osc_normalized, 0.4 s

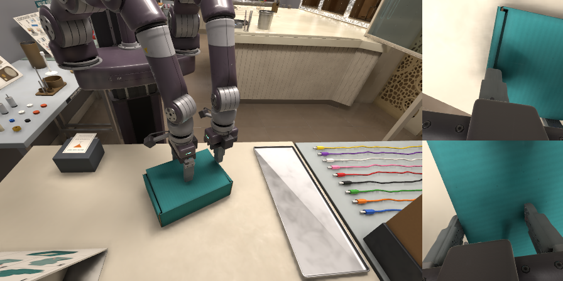R 437 -9 100, -3 0 -100, 100 -3 -3, 85. L 466 112 113, -1 0 -100, -3 -100 0, 0. Base. Camera 841 -179 581, -63 43 -64, 52 85 6

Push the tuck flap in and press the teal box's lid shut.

[0.000, 0.000, 0.000, 0.000, 0.000, 0.000, -0.71, 0.007, -0.001, 0.000, 0.000, 0.000, 0.000, 0.99, 0.000, 0.000, 0.000]
